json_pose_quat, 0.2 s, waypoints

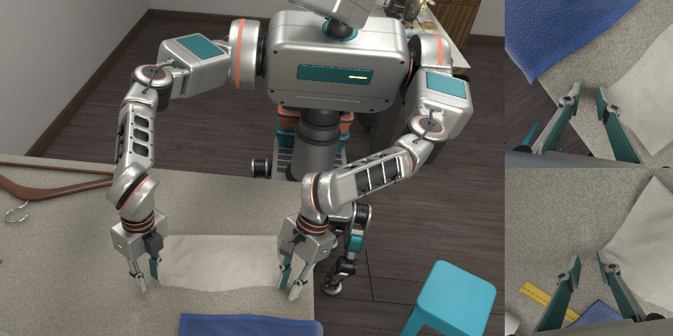R 762 -407 37, 0 0 -100, -83 55 0, 30. L 736 -92 22, 16 -16 -98, -71 -71 0, 26. Camera 1334 -157 836, -78 -4 -63, -9 99 5
{"right": {"position": [0.762, -0.407, 0.037], "rotation": [0.001, 0.473, -0.881, 0.000], "gripper": 0.030}, "left": {"position": [0.736, -0.092, 0.022], "rotation": [0.043, 0.918, -0.381, 0.103], "gripper": 0.026}}

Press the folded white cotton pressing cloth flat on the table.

{"right": {"position": [0.762, -0.406, 0.037]}, "left": {"position": [0.734, -0.095, 0.035]}}
